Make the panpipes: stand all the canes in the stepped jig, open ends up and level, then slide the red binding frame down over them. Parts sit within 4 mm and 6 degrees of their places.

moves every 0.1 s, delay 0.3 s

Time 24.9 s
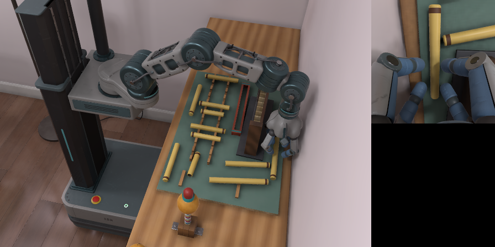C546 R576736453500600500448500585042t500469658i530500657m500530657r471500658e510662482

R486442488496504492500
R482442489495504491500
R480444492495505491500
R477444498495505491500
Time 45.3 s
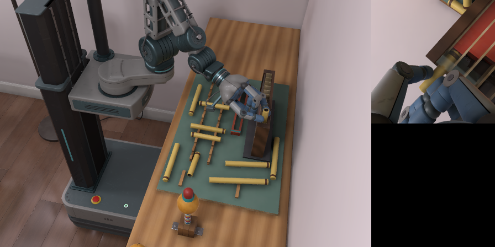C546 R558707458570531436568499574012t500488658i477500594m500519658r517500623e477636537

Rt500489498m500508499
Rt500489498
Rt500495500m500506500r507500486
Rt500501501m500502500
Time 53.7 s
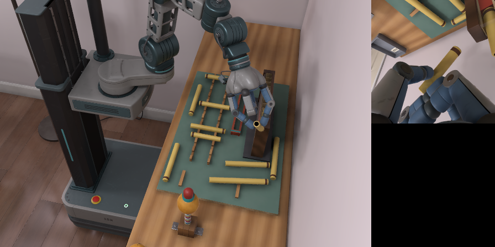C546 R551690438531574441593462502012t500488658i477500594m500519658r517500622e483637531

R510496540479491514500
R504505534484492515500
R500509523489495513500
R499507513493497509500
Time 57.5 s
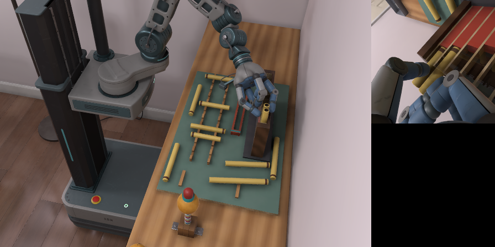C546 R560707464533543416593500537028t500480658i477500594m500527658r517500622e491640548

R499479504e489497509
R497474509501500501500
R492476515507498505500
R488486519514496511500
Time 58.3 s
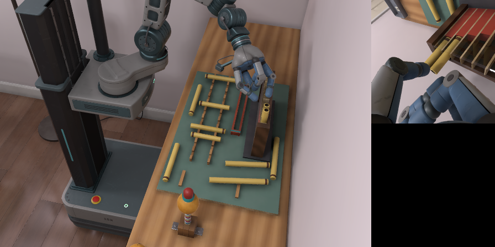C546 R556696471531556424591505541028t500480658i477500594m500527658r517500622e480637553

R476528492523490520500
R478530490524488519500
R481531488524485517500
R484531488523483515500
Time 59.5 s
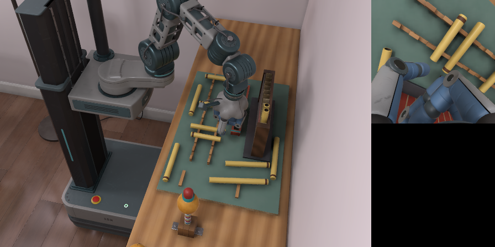C546 R531730465492599511538493592028t500480657i477500594m500527658r517500622e492641513

R498504499
hold
hold
hold
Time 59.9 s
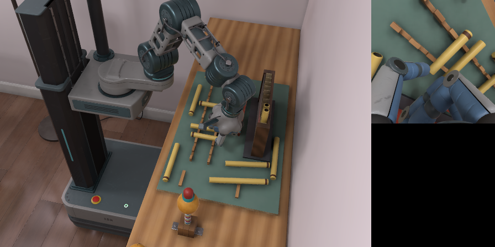C546 R528736464488596525523478595028t500480657i477500594m500527658r517500622e494645500

hold
R501506503
R501512505
R501514505
R501513503
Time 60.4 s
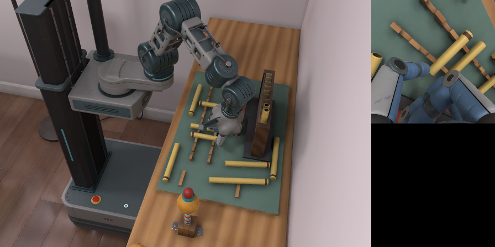C546 R528736464488596525523478595028t500480658i477500594m500527658r517500622e495646499

R500511501e504505500
R500510500
R500506500
hold
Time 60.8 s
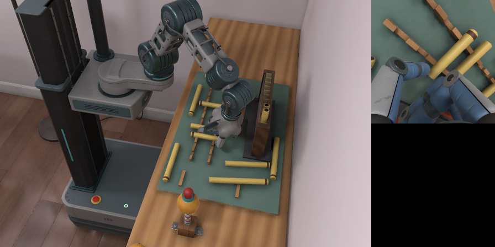C546 R528741465488596525523478595028t500480658i477500594m500527658r517500622e496646499

hold
hold
Rt500509500m500491500
hold
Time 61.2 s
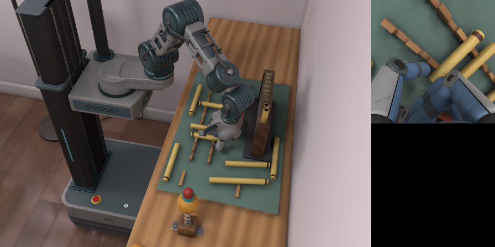C546 R528744465488596525523478595028t500480657i477500594m500527658r517500622e497648499

hold
hold
Rt500503499m500495498
Rt500505498m500492497
Rm500490495
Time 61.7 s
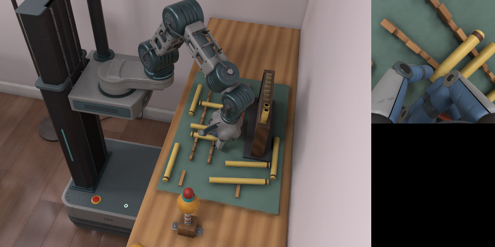C546 R528744465488596525523478595015t500487658i477500594m500520659r517500622e497648499

Rt500506497m500489494
Rt500507497m500488494
Rt500508496m500487493
hold
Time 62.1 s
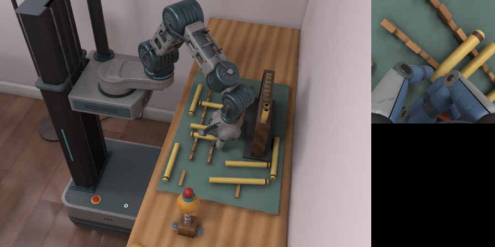C546 R528744465488596525523478595013t500488658i477500594m500520659r517500622e497648499

hold
R499495499501499500500
R499490498
R502484497495504499500
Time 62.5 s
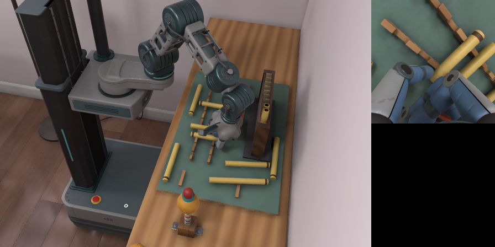C546 R528744465488596525523478595012t500488658i477500594m500519658r517500622e497648499

R506479497488509499500
R510476499481513498500
R514476500477516497500
R515475502474517495500
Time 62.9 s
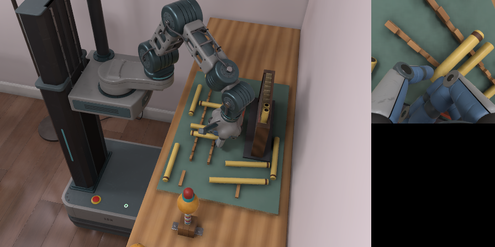C546 R529739464490597521526482595012t500488658i477500594m500519658r517500622e495645504

R515473504472515494500
R515470505471514492500
R516468507471512490500
R516465508471511488500
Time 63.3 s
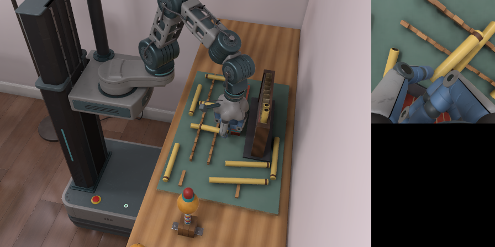C546 R534730463496600494544507590012t500488658i477500594m500519658r517500622e492641518

R516463510471510486500
R516460511472509484500
R516457512474508481500
R517456511476507479500
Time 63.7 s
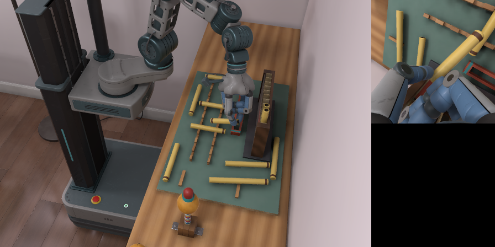C546 R542714465507586450565534568012t500488658i477500594m500519658r517500622e484637542

R518456511477506477500
R520456510479505474500
R521458508481503473500
R521464503485502474500e508503510
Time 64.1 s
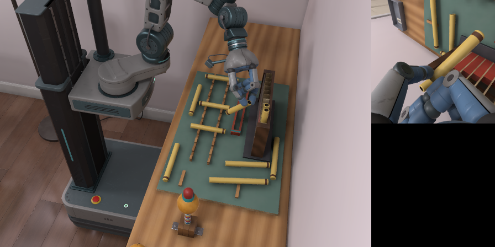C546 R548698469519563425579535550012t500488658i477500594m500519658r517500622e479636550

R520472498488501476500
R515483495491500483500
R510492494495500489500
R505497496
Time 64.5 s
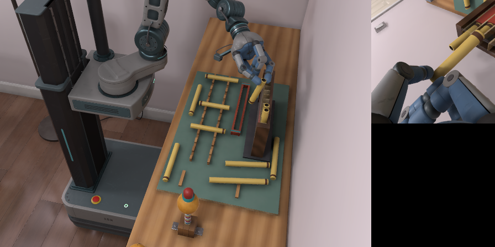C546 R557680471533531411591514538012t500488658i477500594m500519658r517500622e479637556

R502499499499500498500
hold
hold
hold
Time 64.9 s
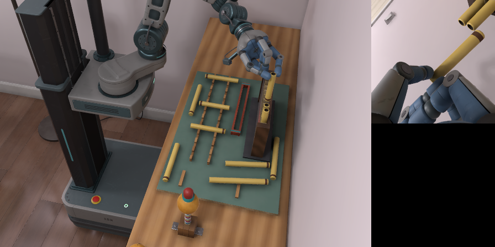C546 R561674470536518409593500537012t500488658i477500594m500519658r517500622e483638556

R500507499
R500514499500500501500
R500522499
R499526500
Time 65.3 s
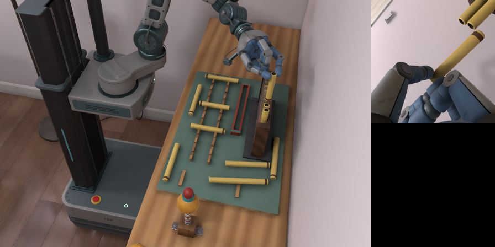C546 R561675470537517408593500537012t500488658i477500594m500519658r517500622e484638556

R499523500
R500518500
R500517500
R500519500
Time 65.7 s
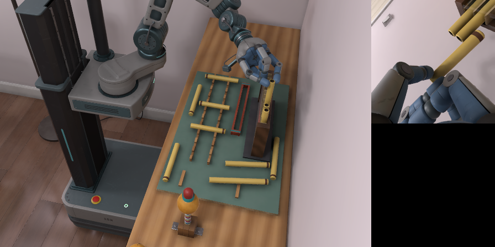C546 R561683469537517408593501537012t500488658i477500594m500519658r517500622e487639555

R500525500
R500529500
R500525500
R500517500
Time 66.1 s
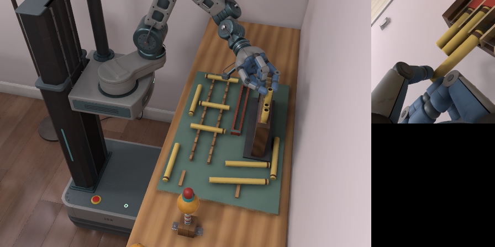C546 R561691469536517408593500537012t500488658i477500594m500519658r517500622e491641555

R499508500
R500503500
hold
hold
